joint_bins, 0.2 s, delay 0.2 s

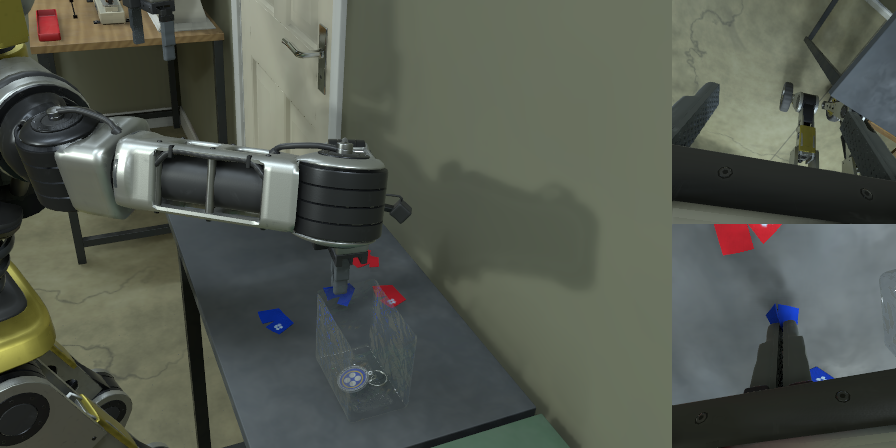R joints 99 62 -117 113 -94 70 -103, 394 -279 46, 0 0 -100, -44 -90 0, 2. L joints -30 130 36 104 123 -81 34, 413 299 261, 0 0 -100, 0 -100 0, 110. Torso joints 404. Base. Camera -170 -888 672, 57 63 -53, 76 -65 4

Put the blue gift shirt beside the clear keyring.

145 139 128 135 138 141 121 1 127 128 128 129 127 129 129 255 130 128 128 128
